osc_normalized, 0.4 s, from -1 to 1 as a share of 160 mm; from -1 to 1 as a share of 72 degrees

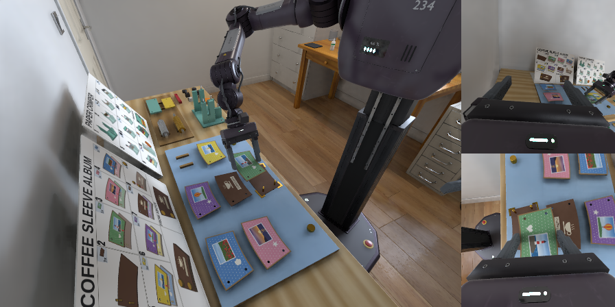R 427 -192 75, 14 51 -85, 96 -26 0, 77. L 402 293 271, 86 -51 -7, -49 -86 14, 110. Base. Camera 803 205 571, -47 -60 -64, -77 64 -3

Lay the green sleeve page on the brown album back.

[-0.134, 0.234, -0.074, -0.012, 0.003, -0.001, -0.24, -0.001, 0.003, 0.000, 0.000, 0.000, 0.000, -1.00, 0.000, 0.000, 0.000]
